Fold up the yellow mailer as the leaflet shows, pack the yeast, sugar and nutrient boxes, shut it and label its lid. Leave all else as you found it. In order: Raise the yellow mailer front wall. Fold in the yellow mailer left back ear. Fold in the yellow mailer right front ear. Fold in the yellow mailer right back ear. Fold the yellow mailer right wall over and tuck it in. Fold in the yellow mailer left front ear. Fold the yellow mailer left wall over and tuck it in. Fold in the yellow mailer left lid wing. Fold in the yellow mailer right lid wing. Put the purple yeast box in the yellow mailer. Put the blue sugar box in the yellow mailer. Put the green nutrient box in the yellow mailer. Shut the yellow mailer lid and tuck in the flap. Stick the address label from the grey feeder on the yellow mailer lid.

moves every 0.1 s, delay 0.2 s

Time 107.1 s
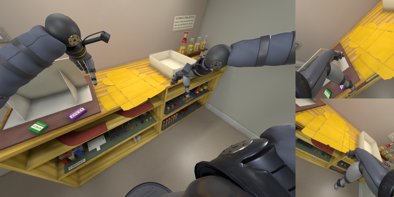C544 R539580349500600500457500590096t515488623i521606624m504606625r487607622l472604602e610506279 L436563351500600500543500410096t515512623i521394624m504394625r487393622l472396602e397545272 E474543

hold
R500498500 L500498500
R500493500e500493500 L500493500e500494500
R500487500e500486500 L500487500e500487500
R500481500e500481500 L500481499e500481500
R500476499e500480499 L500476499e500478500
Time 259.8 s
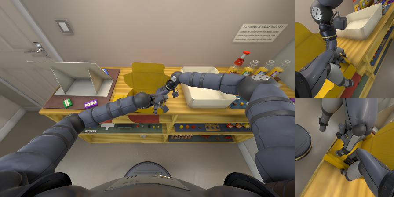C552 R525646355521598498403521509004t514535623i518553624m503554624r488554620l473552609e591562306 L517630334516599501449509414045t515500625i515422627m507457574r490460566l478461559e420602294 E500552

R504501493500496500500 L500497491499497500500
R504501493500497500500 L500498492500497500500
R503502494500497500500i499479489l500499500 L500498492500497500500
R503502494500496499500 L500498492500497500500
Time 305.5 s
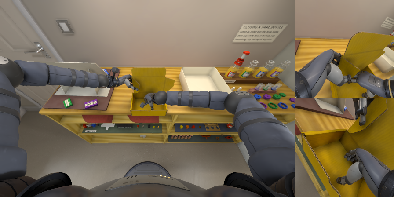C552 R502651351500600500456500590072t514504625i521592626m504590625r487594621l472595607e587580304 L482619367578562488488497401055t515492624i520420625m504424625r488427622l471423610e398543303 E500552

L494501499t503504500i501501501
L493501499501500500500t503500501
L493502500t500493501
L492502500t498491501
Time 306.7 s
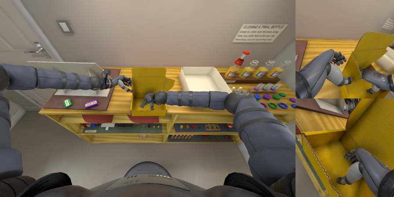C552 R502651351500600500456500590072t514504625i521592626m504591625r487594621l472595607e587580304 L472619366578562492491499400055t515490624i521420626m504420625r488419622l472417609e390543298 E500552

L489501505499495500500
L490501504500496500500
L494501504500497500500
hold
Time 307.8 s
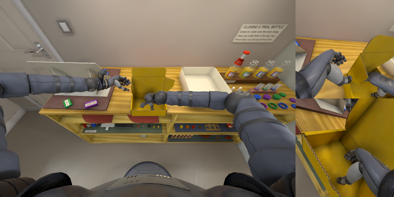C552 R502651351500600500456500590072t514504625i521592626m504591625r487594621l472595607e587580304 L467619368579562498499499400052t515487624i521420626m504420625r488419622l472417609e386547294 E500552

L501501502
hold
R504515497 L500501501t500502500i500499499m500498500r500498500l500498500
R503502496 L497502484501505507500t500510500i500490499m500490500r500490500l500490499
R503483495500501500500 L492504460502511516500t500513500i500487500m500487500r500487500l500488498
R502464495t501497500i500501500m500501501l500498501e509481502 L492504445502514521500
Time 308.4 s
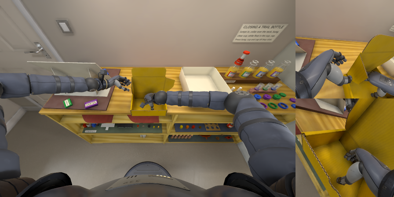C552 R502651350500600500456500590072t514504625i521592626m504591625r487594621l472595607e587579304 L467619367578562498498499400054t515487624i521419625m504419625r488418622l472416609e384546292 E500552

R501452495500502501500t500499500i501500500m500499500r500497500l500494502e511475503 L497503442503515522500
R511456489498503504500t500508500i500491500m500490500r500489500l500488502e521478496 L510505451504514523500
R524464483496505509500t500510500i500490500m500489500r500487500e537484484 L524509462504513523500
R539470481495507514500t500509500i500490500m500488500r500487500l500493501e551488470 L542510476505512523500e520510526
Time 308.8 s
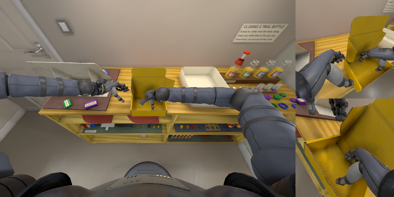C552 R503636348499600499458500591077t515501625i521592626m504593626r487592621l472591608e593571304 L463621344555583488479500402078t515499624i521407626m504407625r488406622l472405607e379539285 E500552

R550476480494508517500t500509500i500490500m500495500r500495500l500495500e559490457 L556510486507511524500e543510545
R556481488493509519500t500508500i500496500m500494500r500496500 L561510495507509522500e563501552
R557484501493509520500t500502500i500496500 L559510503507508520500
R557488515494510520500t500503500 L547512517506505516500
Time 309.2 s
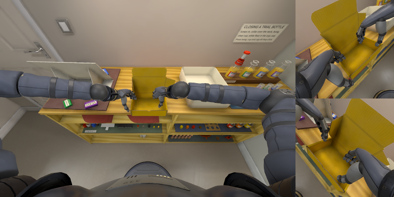C552 R519624339478597494468499595051t515513625i521579626m504580626r487579621l473580609e616566286 L481626335521597490463498407078t515500624i521407626m503407625r488406622l472405607e396541300 E500552

R556491525495510520500t500504499i500495499m500498499 L534513530505503511500
R548492532496511519500t500500499i500499500m500499500 L520518532503501506500
R538493536497512517500t500501500 L511525525e525515509
R524496537498512514500 L504532515501500501500
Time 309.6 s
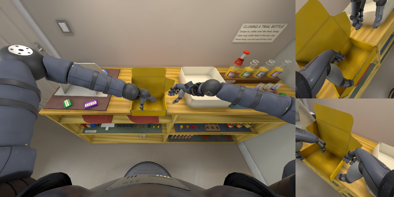C552 R539619344453588491480499598044t515517625i521576626m504576626r487577621l473579609e626563272 L496631342501600496458497409078t515500624i521407626m504407625r488406622l472405607e415541311 E500552

R512498538499513512500 L500536508
R503499540500514511500e490506516 L499534504
R500500541501514511500e487506520 L499529502
R499500541501514510500 L499522501
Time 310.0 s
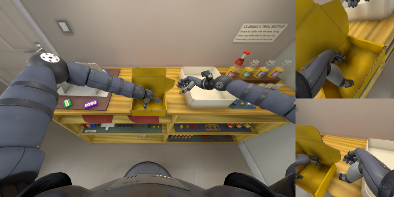C552 R550616360434575499498499600043t515518625i521576626m504576626r487577621l473579609e627565271 L500643349498600497458497409078t515500624i521407626m504407625r488406622l472405607e424549314 E500552

R500500540500513510500 L500518500
R500500529500510507500 L499514499
R501502514500505503500 L498514499m501498501
Lm501498501
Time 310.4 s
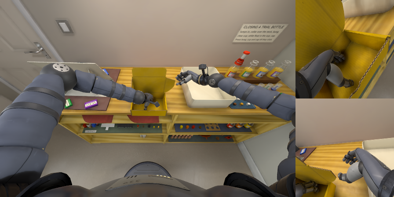C552 R550615381423562515520500598043t515518625i521576626m504576626r487577621l473579609e620569282 L501651351500600500458500409077t515500624i521408625m503408624r488406622l472405607e425558315 E500552

Li500497500
Lt499499501m501496502
hold
R500502503 Li501496500m502495502
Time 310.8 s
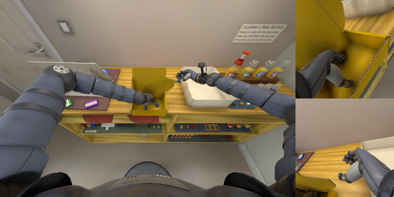C552 R551615382423562518522500598043t515518625i521576626m504576626r487577621l473579609e620569282 L500651352500600501458501409077t516500624i521409626m503409625r488406622l472405607e425558315 E500552

R500503505 Lt499499500
Li500495499
Lt499501499i500496499
Lt499496500i500502500m500498501
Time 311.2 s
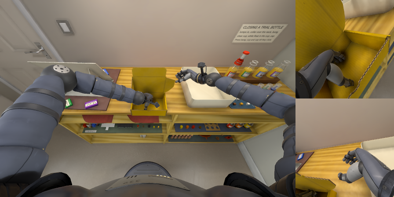C552 R550615383423562518522500598043t515518625i521576626m504576626r487577621l473579609e620569282 L500651352500600501458500409079t516501625i521405626m504409625r488406622l472405607e425558315 E500552

Lt499490501i500507501m500500501
R498503502 Lt499492501i500506501m500499501
R492506502 Lt500494501i500504501
R486509501500501500500 L498514498t500496500m500498501
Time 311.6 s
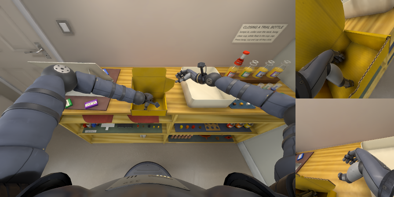C552 R550616383423562518522500598043t515518625i521576626m504576626r487577621l473579609e619569282 L500651352499600500458500409078t515501624i521405625m504409624r488406622l472405607e425558315 E500552

R483510501 Lt500497500i500503500
R485509499500501500500 Lt500498500
R492507492502500500500
R499503484504498499500
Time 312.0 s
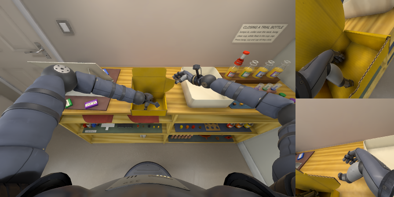C552 R544619382424562519523500597043t515518625i521576626m504576626r487577621l473579609e617572284 L501651352500600500458500409078t515500624i521405625m504410624r488406622l472405607e425558315 E500552

R502501480505497499500 Li500502501
R501501480505496499500
R498504481504495499500t500498500
R495505483504494500500
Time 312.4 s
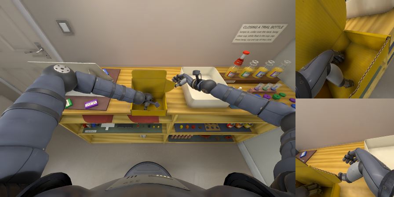C552 R544619375424561520520493598042t515519625i521576626m504576626r487577621l473579609e620575279 L500651352500600500458500409078t515501624i521405625m503410624r488407622l472405607e425558315 E500552

R491506485502493500500
R488506487500492500500t500496500 Lt500499500
R483503492497491500500t500495500
R481502498495491501500t500494500
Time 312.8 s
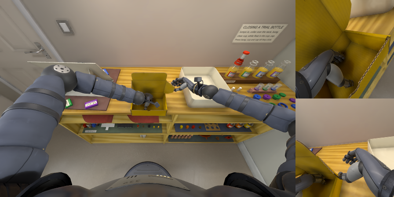C552 R540620366422561515510489599040t515521624i521576626m504576626r487577621l473579609e623574275 L500651352500600500458500409078t515500624i521405625m503409624r488407622l472405607e425558315 E500552

R482500502495493501500t500493500
R488500505496495499500t501494500
R490501504496495499500 Lm501497501
R491500506497495499500t502496500
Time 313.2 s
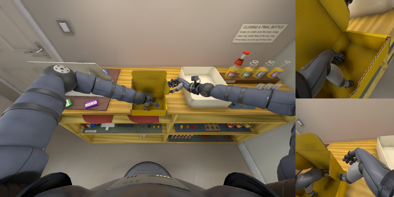C552 R533620364421561503499494600044t513517624i521576626m504576626r487577621l473579609e618555287 L501651352500600501458501409078t515501624i521405625m503410624r488407622l472405607e425558315 E500552

R487501506496494500500t503498500
R488501506497495500500e480483516
R492502504498498499500e491495507
R498503502t504501501e499501501
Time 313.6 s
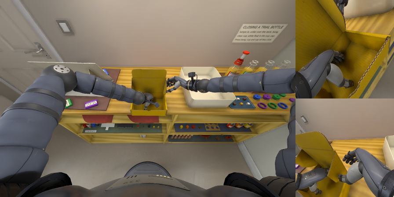C552 R529619366421561494491498600047t513514624i521576626m504576626r487577621l473579609e608542297 L501651352500600501458500409078t515501624i521405625m503410624r488407622l472405607e425558314 E500552

Re501500499
Rt503502501
R499502502t502503500i500495499m500496499r500497500l500496500
R495502503499500500500t500506500i500494500m500494500r500495500l500494500 L498514498
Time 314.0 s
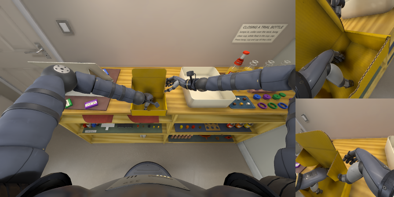C552 R528619366422562494491499600046t515515625i521576626m504576626r487577621l473579609e607542297 L500651352500600501458500409078t515501624i521405625m503410624r488407622l472405607e425558315 E500552

R492502504i500494500l500494500e498503502
R490502505498500500500t500505500i500495500m500495500r500495500l500494500e498505502
R491502505t500505500i500494500m500494500r500496500l500495500
R492501505t501506500i500494500m500494500r500496500l500495500
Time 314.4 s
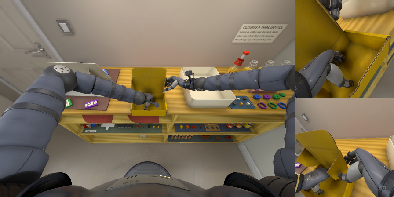C552 R525619366422562493491500600036t514519625i521569626m504570626r487572621l473572609e606543298 L501651352500600501458501409078t515501624i521405625m503410624r488406622l472405607e425558315 E500552

R492501506499501500500t501500500i500495500m500495500r500496500l500495500
R493502506i500500499m500494500r500496500l500495500
R494502505499500500500t502515497i500494498m500497499r500491500l500493500
R495502504t502517496i500493498m500498498l500495500
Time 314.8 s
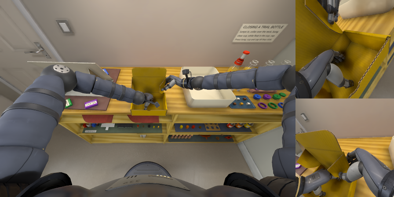C552 R522619367422562492492501600028t514520625i521564625m504563626r487567621l473566609e605544299 L500651352500600501458501409078t515501624i521405625m503410624r488406622l472405607e425558315 E500552

R495501505t502516497r500494500
R496501505i500493498m500495498r500496500l500498500
R496501505499500500500t501509498i500493498m500497500
R496502504t501510497i500492498m500497500r500498500l500498500
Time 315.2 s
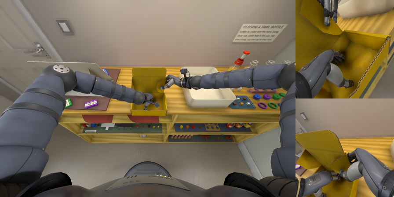C552 R521619368422562492491502600014t515531623i521559624m504560624r487559621l473561609e603544300 L501651352500600501458501409078t515501624i521405625m503410624r488406622l472405607e425558315 E500552

R496501504t501511497i500493498m500498500r500498500l500498500
R497501504t501511497i500493499m500497500r500498500l500497500
R498501505t501511497i499494499m500497500r500497500l500497500
R497501505t502512496i499493498m500497499
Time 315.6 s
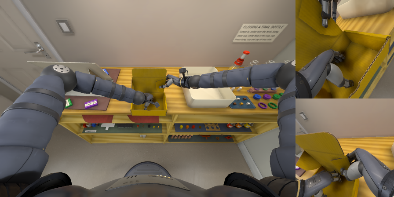C552 R520619369422562492492503600005t514536622i521554623m504557624r487556621l473558609e602543301 L500651352500600501458501409078t515501624i521405625m503410624r488406622l472405607e425558315 E500552

Rt502515495i499491497m500496499r500497500l500497500
R496502504t502517495i500490497m500496499
R496502504499500500500t502518494i500490496r500498500
R496502504t503520493i500488496m500495499r500497500l500498500
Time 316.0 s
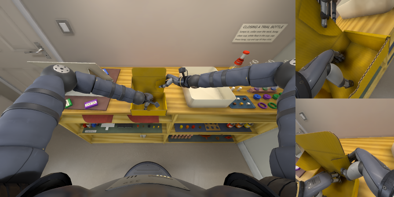C552 R519619370422562492492503600003t514535623i520553624m504554624r487553622l473555609e601543302 L500651352500600501458501409079t515501624i520406625m504408624r488406622l472405607e424558315 E500552

R495503504t503522492i499487495m500494498r501496498l500498500
R495503504t503523491i499486495r501495498
Rt502520493i499489496m500496498r501497499
R495503501t501508497i500496498m500499499r500499500
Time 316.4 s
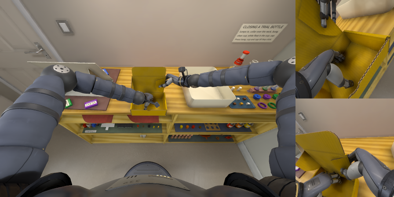C552 R519619370422562492492503600002t514535623i520552624m504552624r488551621l473553609e600543302 L500651352500600501458501409079t515501624i520406625m504407624r488406622l472405607e424558315 E500552

R496503500500499500500t500499500i501501500m500501500r499501500l500502500
R497503499t500498500i501503500m500503500r499503500l500503500
R498502499t500498500i501504500m500504500r500504500l500505500
R500502499t501497500i500505500m500505500r500505500l500505500
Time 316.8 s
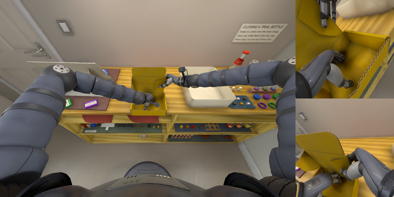C552 R519619370422562492492503600005t514533623i520553624m504553624r487552622l473553609e600543302 L500651352500600501458501409079t515501624i520406625m504407624r488406622l472405607e424558315 E500552

R501502500t501489500i500515500m500514501r500516500l500512500
R503502500500500500500t502478500i500521500m500520501r501519500l499518501
R504502500t503476500i500523501m500516501r501522500l500523500
R505502499501500500500t503480499i500513501m500513501l500513500
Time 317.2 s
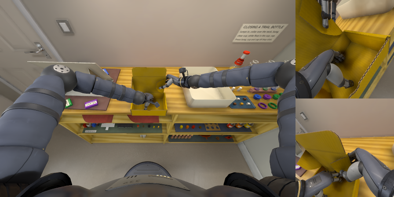C552 R520619368422562491491503600031t514521624i521568625m504567625r487567622l473566609e602543301 L501651352500600501458501409080t515501624i520406625m504407624r488406622l472405607e425558315 E500552

R506502499t502488499i500504501l500509499
R507502499t502494499
R507501500t502499500i500499500
R507502501500500500500t499507502
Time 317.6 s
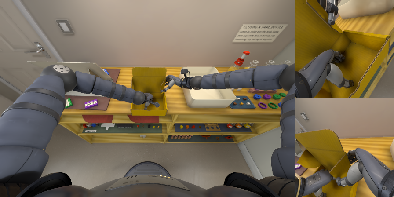C552 R522619367422562492491502600064t516501623i521580626m503580626r488581622l472582609e605544299 L501651352500600501458501409080t515501624i520406625m504407624r488406622l472405607e425558315 E500552

R508502501t498509502
R509502501501500500500t498509501
R509502501
R509502502500501500500
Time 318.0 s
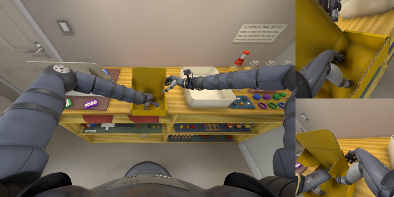C552 R525619366422562492491501600058t515507625i521580626m503580626r488581622l472583609e606543298 L501651352500600501458501409080t515501624i520406625m504407624r488406622l472405607e425558315 E500552

R508502503500502500500
R509502503500502500500
R510502503500503500500
R510501504500503500500t500503500
